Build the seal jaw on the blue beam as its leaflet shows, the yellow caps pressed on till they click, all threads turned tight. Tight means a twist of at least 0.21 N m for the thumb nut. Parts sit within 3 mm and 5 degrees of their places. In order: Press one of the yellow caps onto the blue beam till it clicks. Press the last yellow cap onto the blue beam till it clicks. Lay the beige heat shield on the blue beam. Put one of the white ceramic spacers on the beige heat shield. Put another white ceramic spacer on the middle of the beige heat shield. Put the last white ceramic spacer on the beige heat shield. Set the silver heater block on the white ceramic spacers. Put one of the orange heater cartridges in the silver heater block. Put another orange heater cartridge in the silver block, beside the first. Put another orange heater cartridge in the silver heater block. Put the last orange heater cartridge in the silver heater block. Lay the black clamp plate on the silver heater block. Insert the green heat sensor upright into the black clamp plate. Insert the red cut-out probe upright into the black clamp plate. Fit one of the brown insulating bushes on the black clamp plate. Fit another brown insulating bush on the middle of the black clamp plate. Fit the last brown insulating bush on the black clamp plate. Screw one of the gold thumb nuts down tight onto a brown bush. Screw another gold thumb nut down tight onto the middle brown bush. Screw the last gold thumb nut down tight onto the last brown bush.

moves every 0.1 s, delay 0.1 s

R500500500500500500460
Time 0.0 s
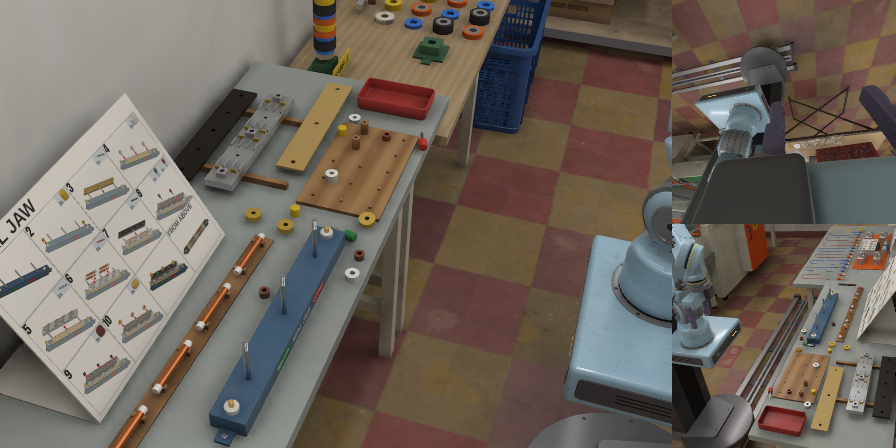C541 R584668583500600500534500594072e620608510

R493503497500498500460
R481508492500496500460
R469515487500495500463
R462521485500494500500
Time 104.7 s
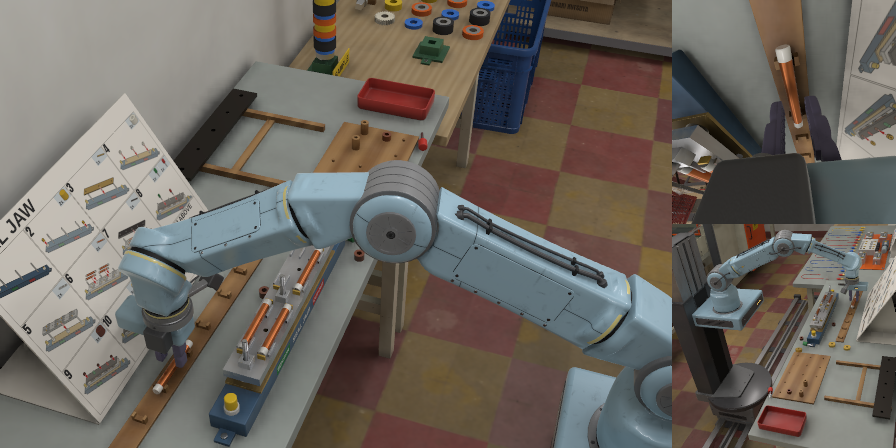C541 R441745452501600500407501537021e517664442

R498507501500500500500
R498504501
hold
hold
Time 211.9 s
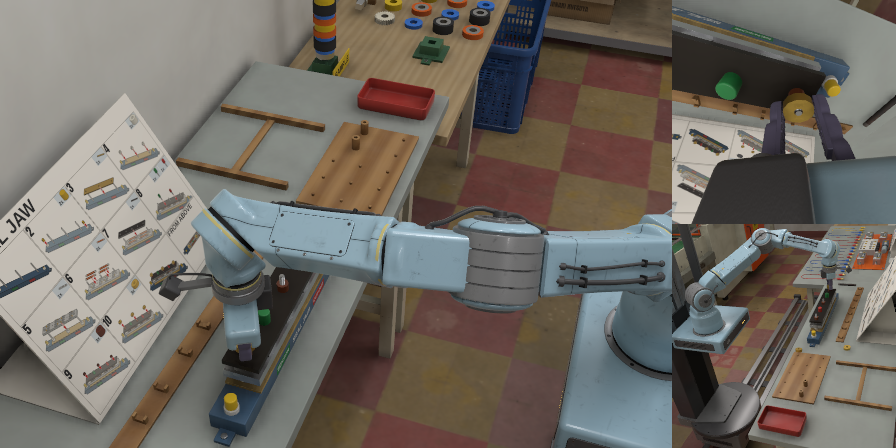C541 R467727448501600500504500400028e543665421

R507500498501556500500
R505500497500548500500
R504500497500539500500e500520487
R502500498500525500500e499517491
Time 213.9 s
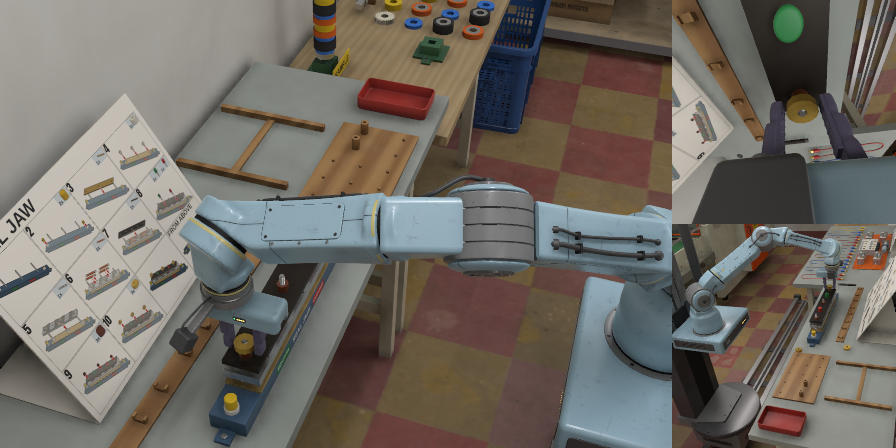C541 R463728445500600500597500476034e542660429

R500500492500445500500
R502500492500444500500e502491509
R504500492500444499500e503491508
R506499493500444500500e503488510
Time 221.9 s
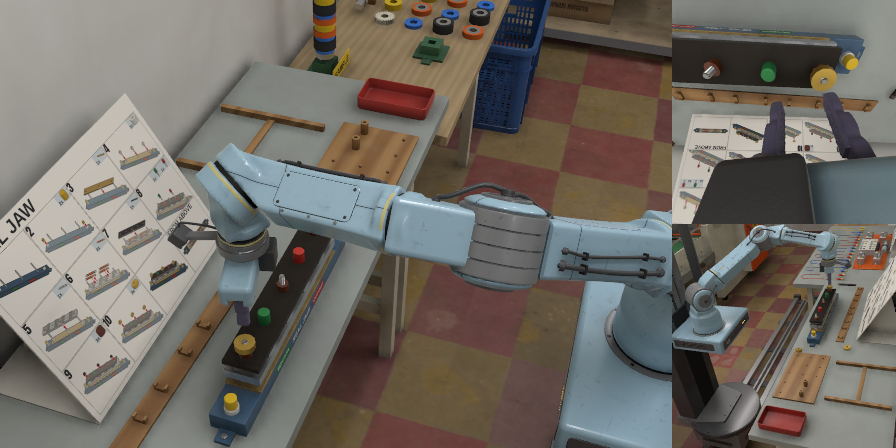C541 R468716458500600500500500400038e544661424

R496509546500453500500
R497511547500453500500
R497513549500453500500
R496514549500454500500
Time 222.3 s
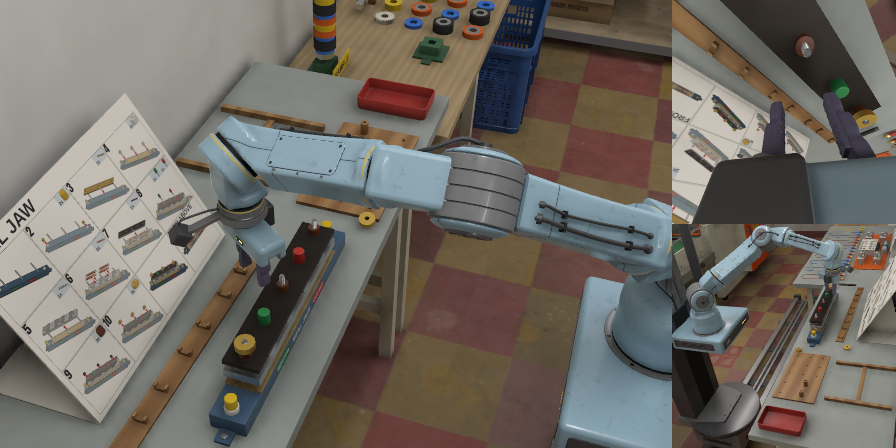C541 R467720479500600500566500425038e540656441

R496516549500453500500
R496517549500453500500
R496518549500452500500
R496519549500452500500
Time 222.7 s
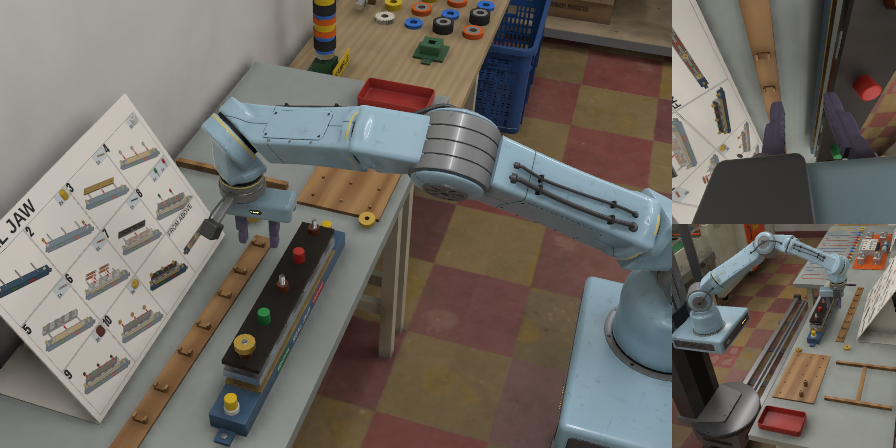C541 R464727500500600500599500486038e535657460

R497520549500453500500
R497520548500453500500
R497520545500454500500e495525540
R497519540500457500500
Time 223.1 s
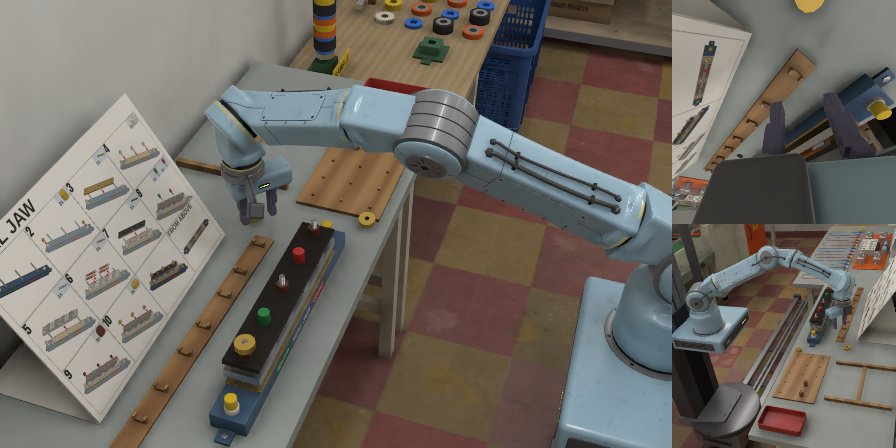C541 R463735519501600500588499547038e532664481

R497519535500460500500
R498517527500466501500
R498513517500474501500
R499506508501485501500
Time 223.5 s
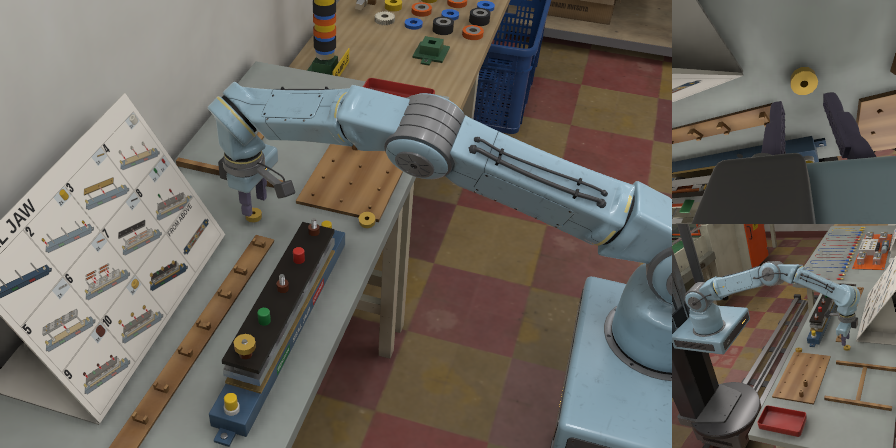C541 R462744535501600499542500591038e531676496

hold
hold
hold
hold
hold
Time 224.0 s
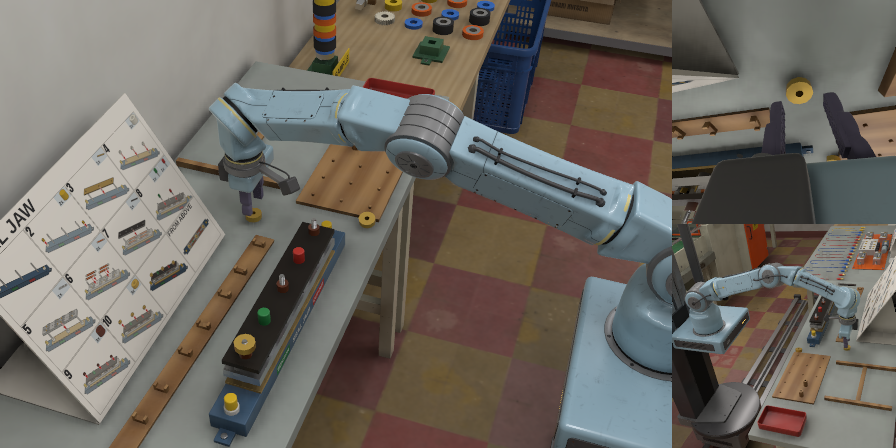C541 R461745537500600500534500594038e531677497

R500504500
R500508500
R500512500
R499512500
R500511500
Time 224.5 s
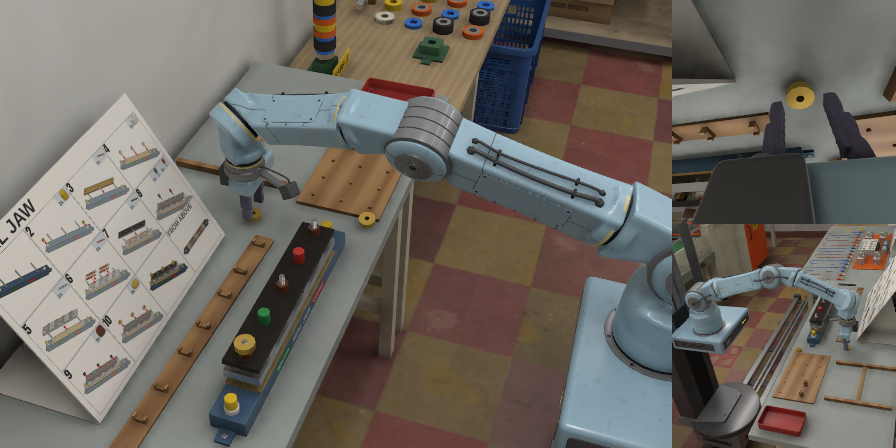C541 R461748537500600500534500594038e531678498

R501508501
R501505502
R501503502500500499479
hold
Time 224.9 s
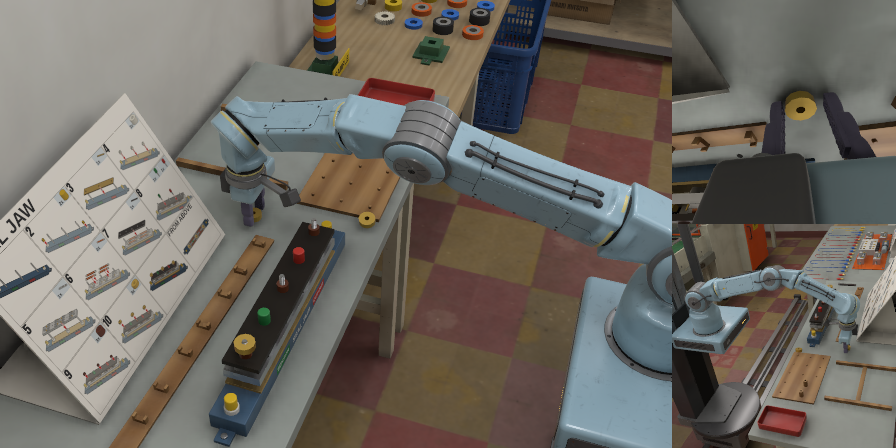C541 R462751537500600500534500594038e531680498

hold
hold
R499500500
hold
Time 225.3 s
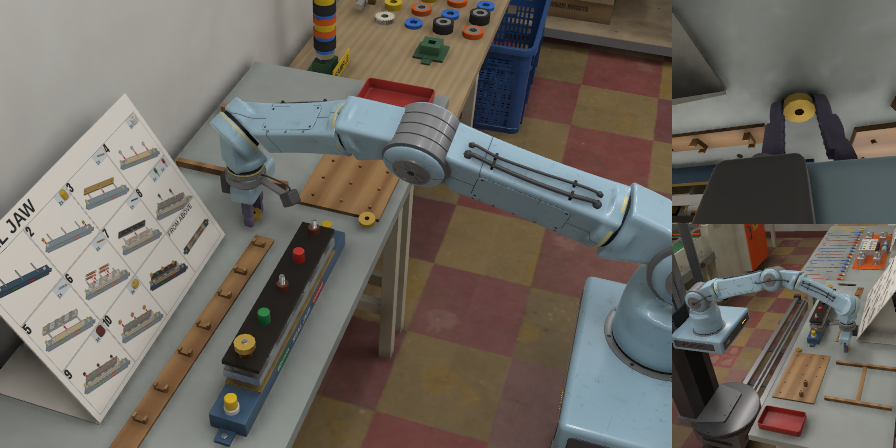C541 R462752537501600500534500594029e530681498

R500499500500498500500
R502492496500492500500
R504483490500483500500
R507475479500470500500
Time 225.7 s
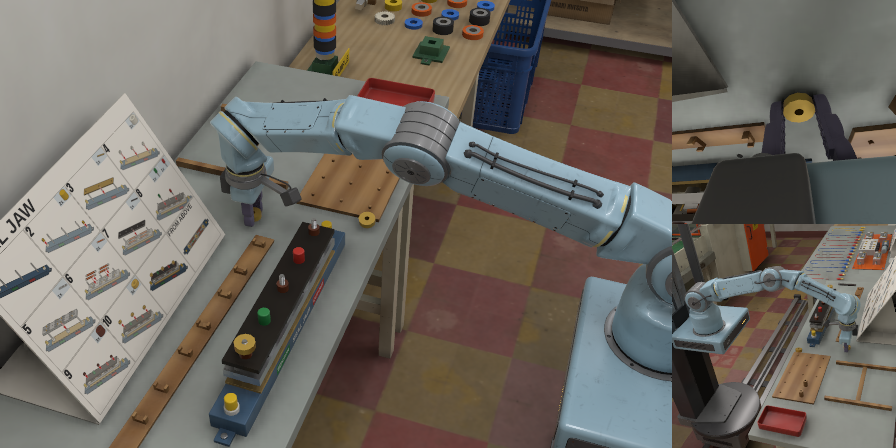C541 R462751537501600500529500596029e531679498

R510472470500459500500
R512470463500453500500
R513470459500451500500
R513473458500452500500
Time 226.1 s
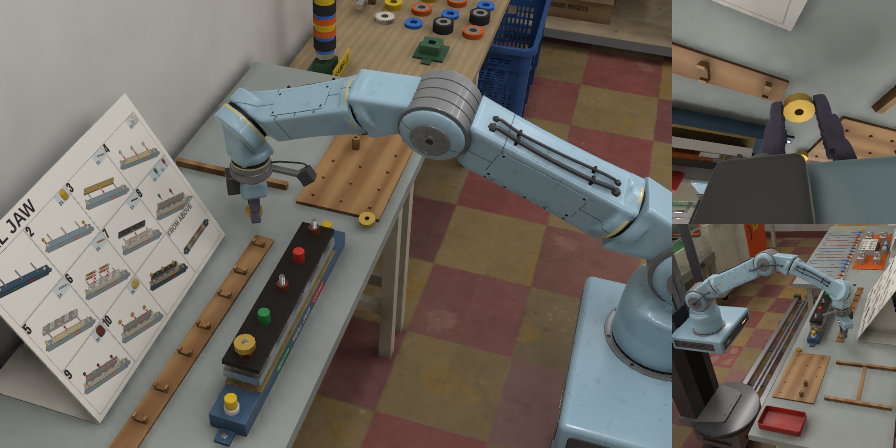C541 R466739525500600500472500596029e536662491

R514474458500452500500
R514475458500451500500
R514476458500451499500
R514479458499452499500e518475488
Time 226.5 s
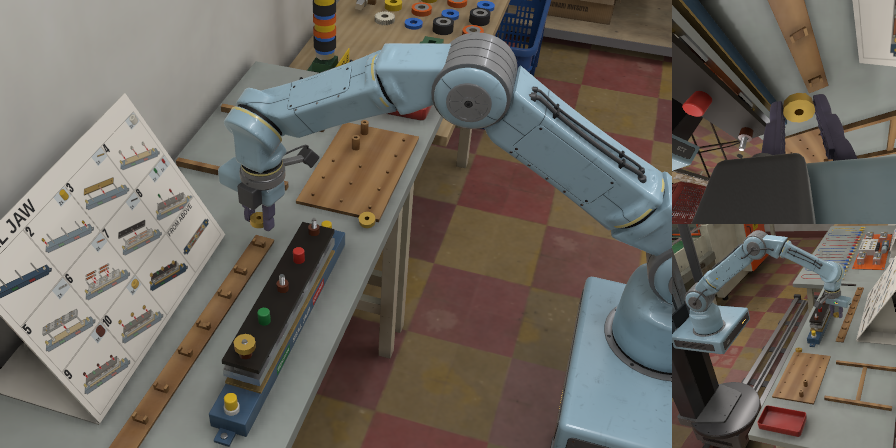C541 R471729509500600500420500560029e545645485

R514481458499452500500
R513485460500452500500
R512491466500455500500
R509500472500461499500
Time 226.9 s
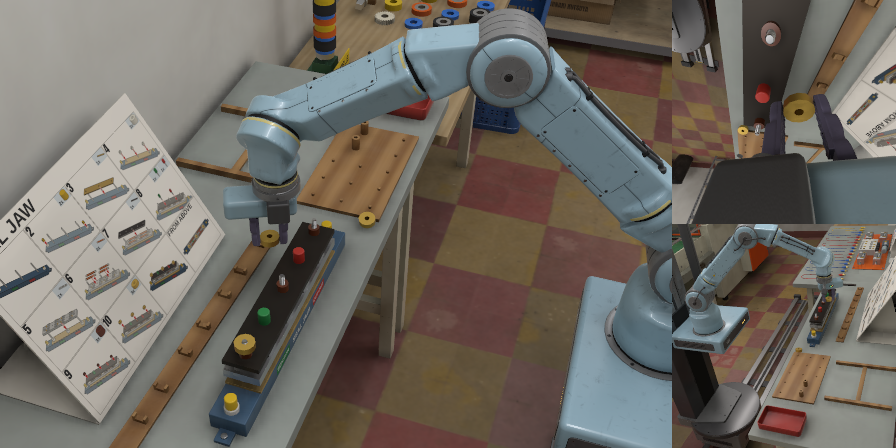C541 R479719488500600500402500481029e553635481

R507506479500468500500
R503510488499480500500
R502509495499491500500
R500506499500497500500
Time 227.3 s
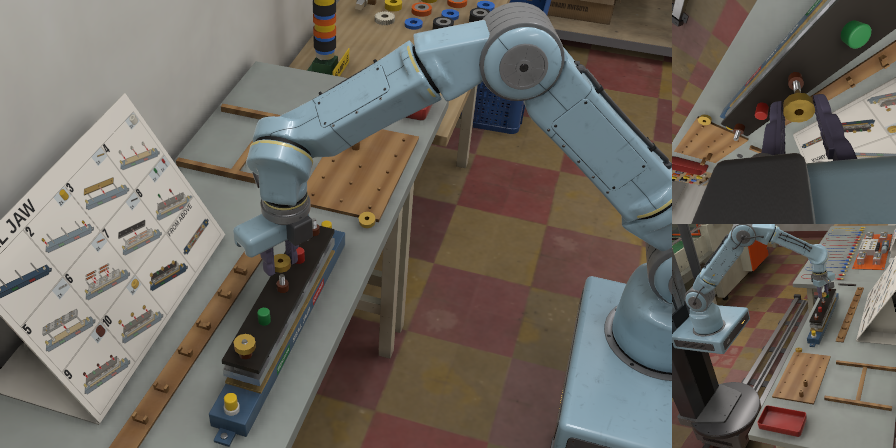C541 R482721479501600500422501438029e555633481

R500502500
hold
hold
R500502500
R500504500
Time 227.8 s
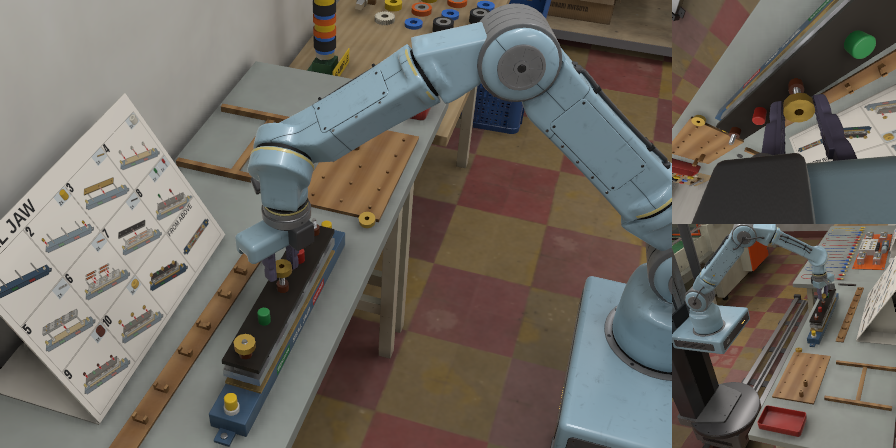C541 R482722478500600500423501436029e554634481

R499507500
R499508500
R500508500
R501506500500502500500
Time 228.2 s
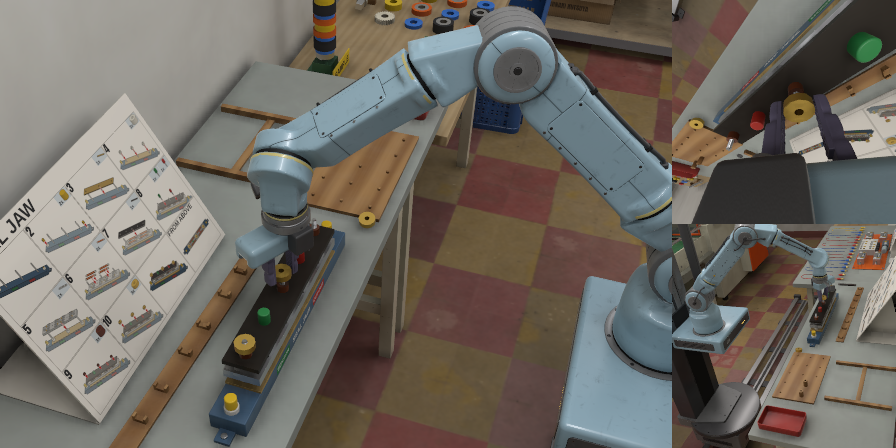C541 R482725478501600500423501436029e553635481

R501503499500516500500
R502501497500531500500
R502501495500543500500
R502501494501550500500
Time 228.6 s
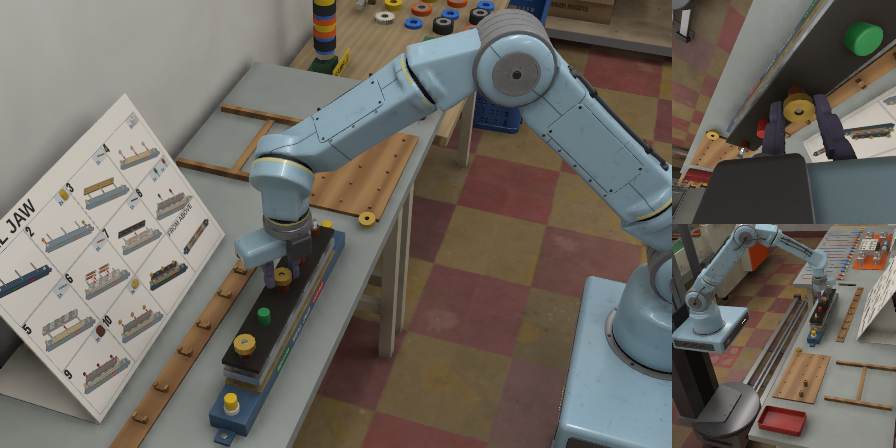C541 R482727478500600500410500456029e553635479

R500501493501555500500e499499476
R499501493500556500500e497501475
R497501494500556500500
R496501494500556500500
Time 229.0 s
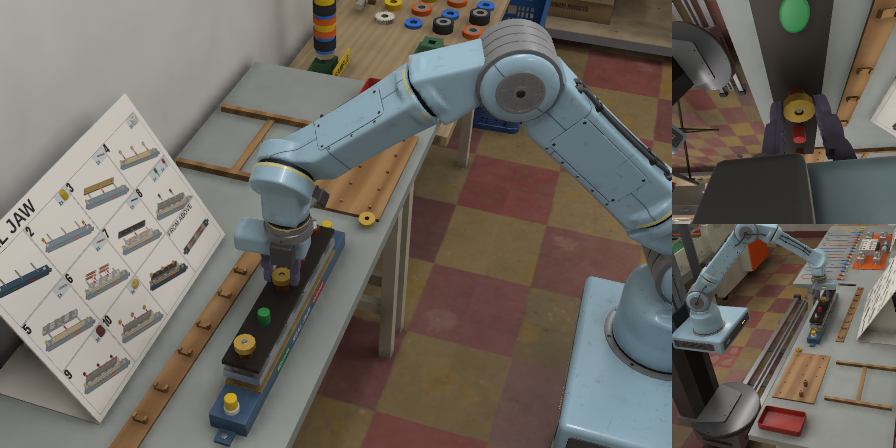C541 R482727475501600500406500535029e553634469

R495501496500557500500
R494501497500558499500
R493501498500557500500
R493501499500557500500
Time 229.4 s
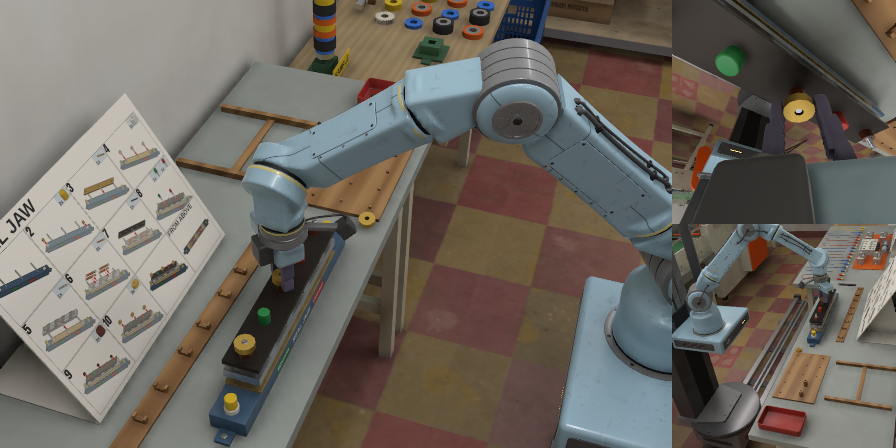C541 R481727473501600500456500590029e551636461

R493501501500557500500e492511480
R493501503500556500500e492512480
R494501504500556500500e492513482
R495501506500557500500
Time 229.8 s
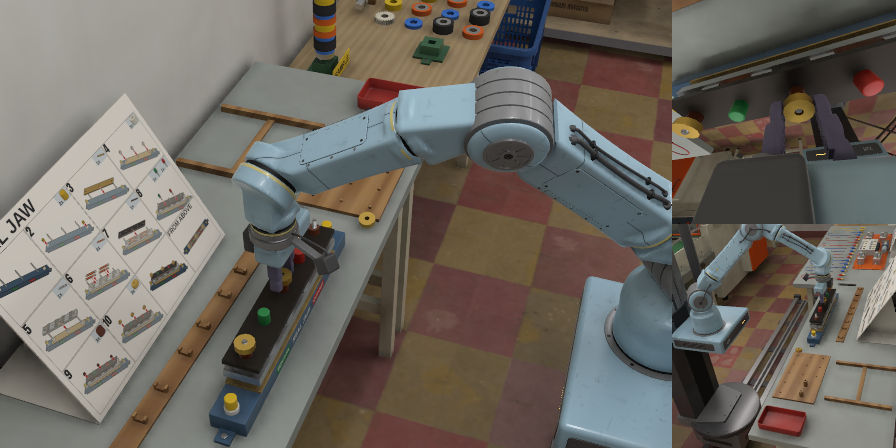C541 R478727473501600500539500592029e548640452

R496501507500558500500
R497501507500557500500
R499501508500557500500
R500501508500557500500
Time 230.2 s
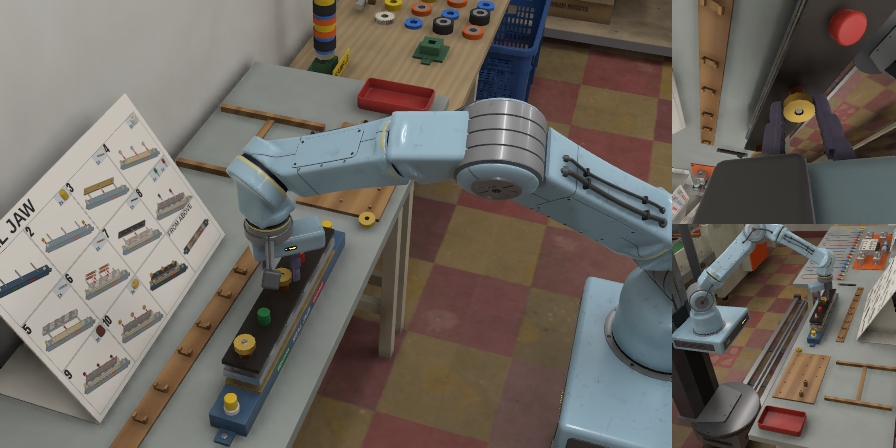C541 R476727475501600500598500519029e546646445

R502501507500557500500e494515482
R504501507500556500500e494516480
R505501506500557500500
R506501505500557499500
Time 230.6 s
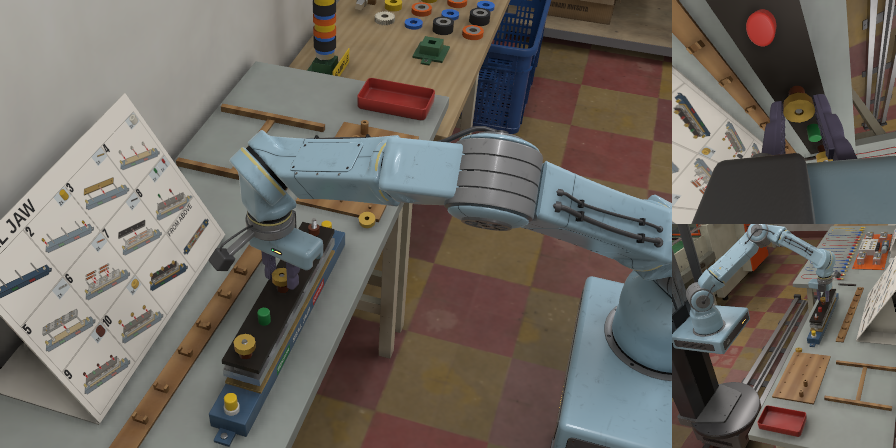C541 R476727478500600499584500446029e543652438

R507501504500557499500
R507501502500558500500
R508500500501558500500
R507500499501556500500e496525480
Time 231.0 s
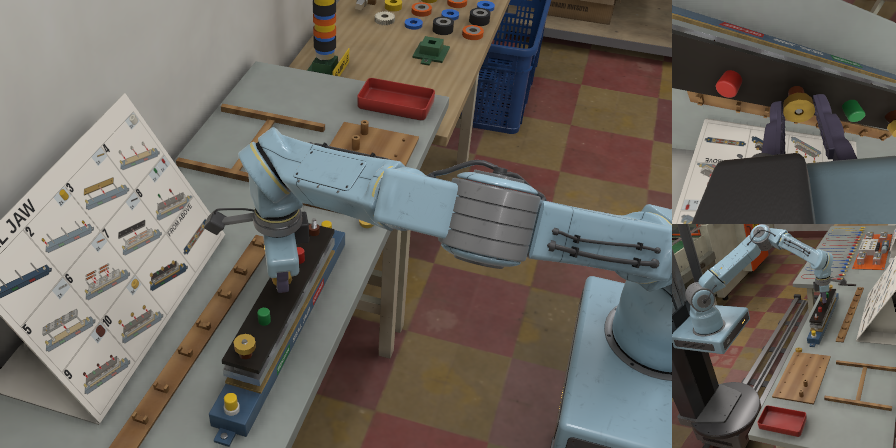C541 R479727480500600500502500400029e542659430

R507501498500557500500e496528480
R506501496500555500500
R504500496500549500500
R503500496500540499500e496524489
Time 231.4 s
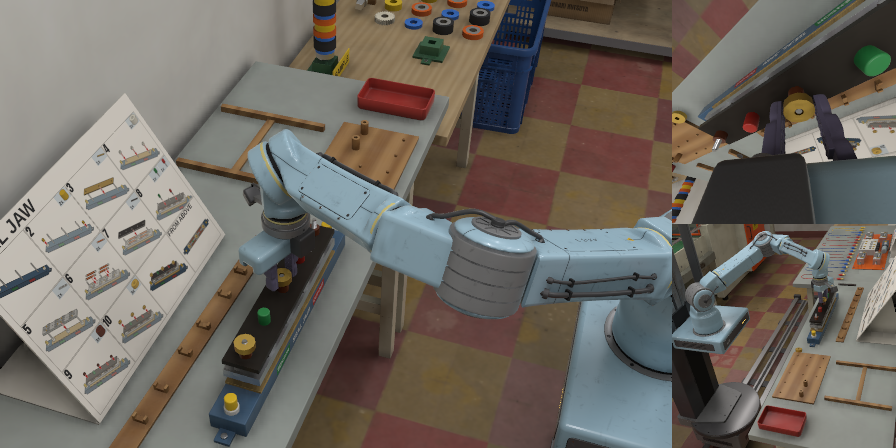C541 R482727478500600500426500433029e541670422

R502500498501524499500e496520493
R500500499501508500500
hold
hold
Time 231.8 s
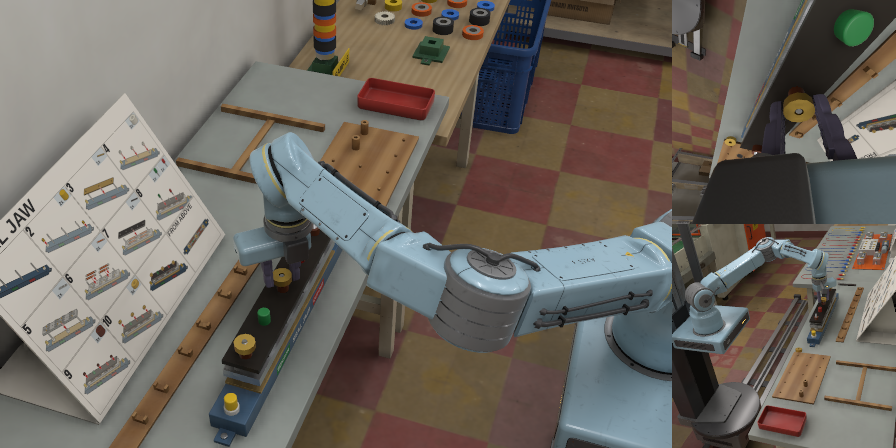C541 R482727477500600501406500466029e539677418

R500501503500484500510
R500501505499467500505
R499500506499455499500
R496499506500447500500
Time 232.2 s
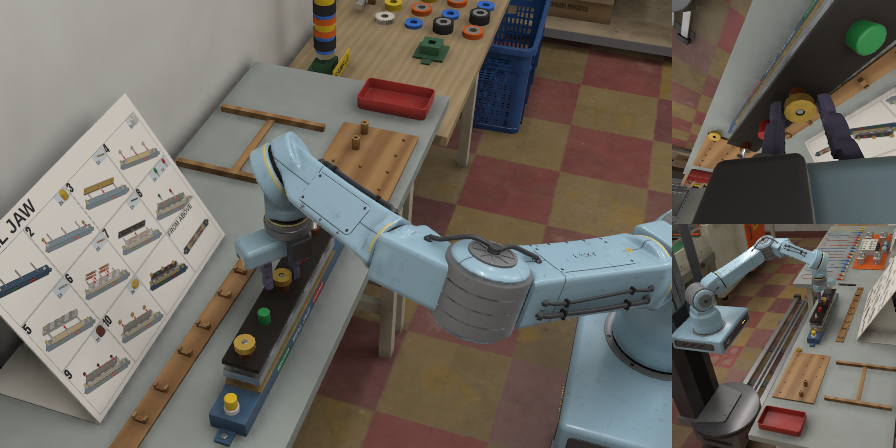C541 R482727478500600501413500451032e540673420

R493500505500443500500
R492500503500443500500
R491499501500443500500
R492499499500443500500e502482518
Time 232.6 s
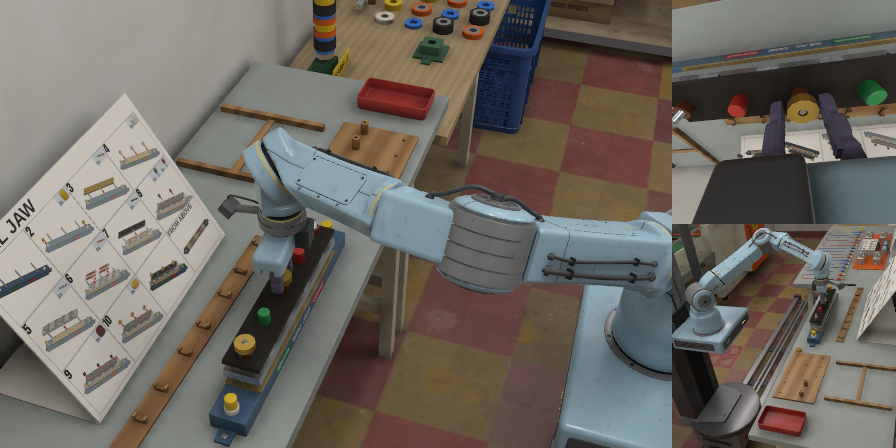C541 R480727480501600500474500403034e541662428

R492500497500444500500e503484517
R492500496499443500500e503484518
R494499495499444500500e503485517
R495500493500443500500
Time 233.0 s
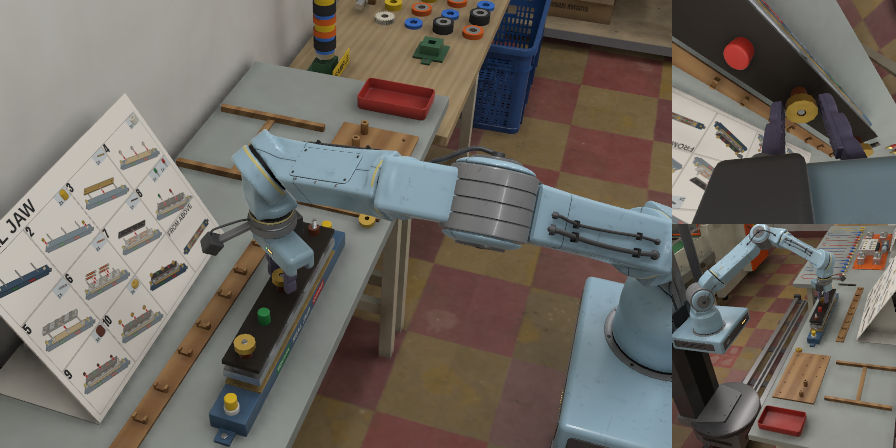C541 R476727479501600500565500424034e542655436

R497500492500444500500
R498499492500444500500
R500500492500443500500
R502500491500443500500
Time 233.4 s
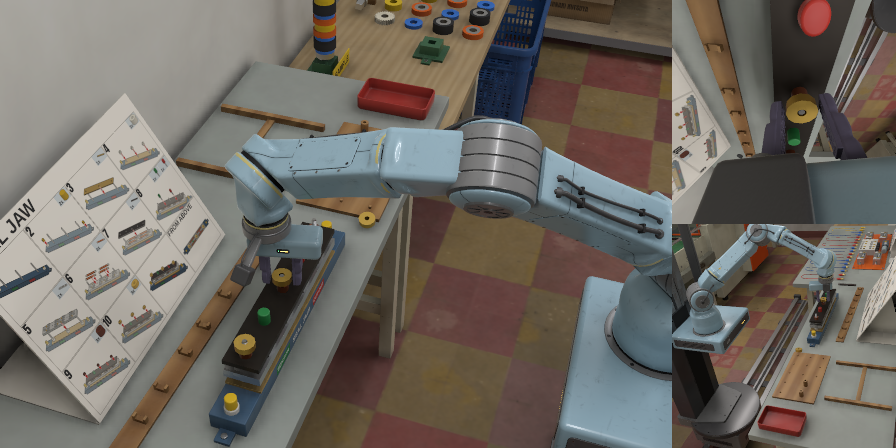C541 R475727477501600500599499490034e544648443

R504500492500443500500
R506499494500443500500e507488514
R507500495500443500500e507489514
R507500496500444500500e507489516
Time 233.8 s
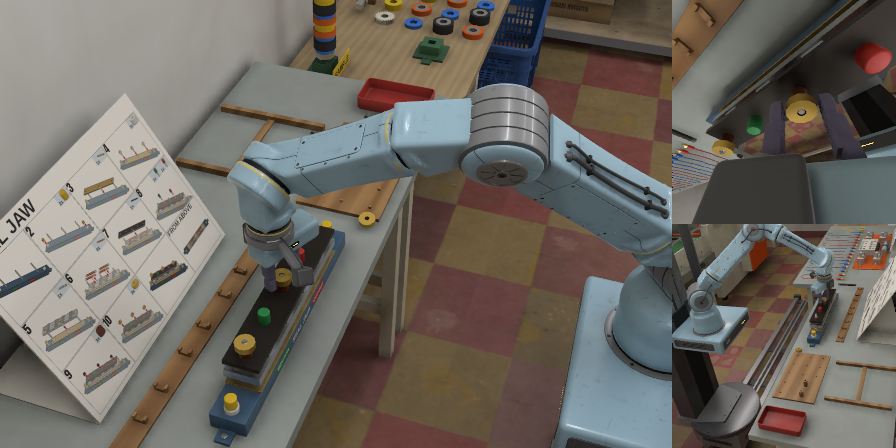C541 R476727473500600500564500577034e547642450

R508500498500443500500
R509500500500444500500
R508500501500444500500
R508500503500443500500
